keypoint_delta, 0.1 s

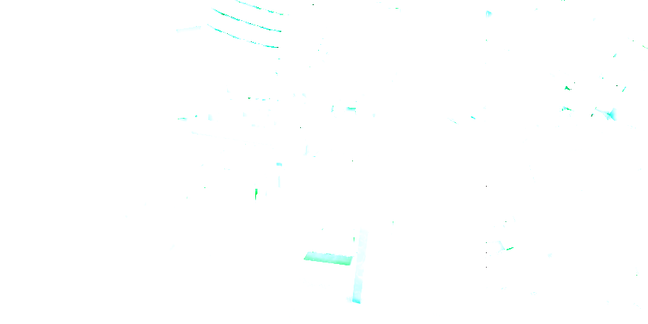R 317 224 1094, 0 100 0, 79 0 62, 128. L 81 299 801, 0 100 0, -18 0 98, 25. Base. Camera 403, 0 36 93, 100 -1 0

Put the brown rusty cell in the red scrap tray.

L500502501500500500500500500 B500500500
